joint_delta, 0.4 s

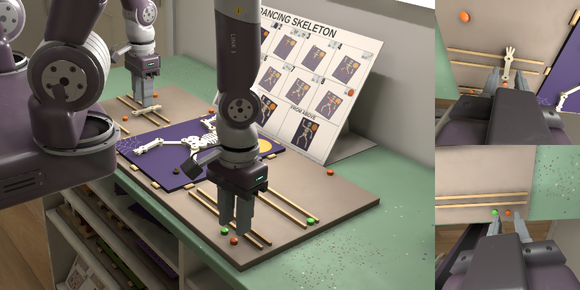R joints 33 17 38 122 4 3 -45, 271 -322 60, 0 0 -100, 14 -99 0, 30. L joints 8 27 34 98 0 21 -10, 415 237 61, 0 0 -100, -3 -100 0, 36. Torso joints 715. Base. Camera -231 -925 610, 54 71 -46, 80 -60 2

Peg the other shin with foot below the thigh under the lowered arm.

R500500500500499500501500 L503501499498500502512500 B500500500
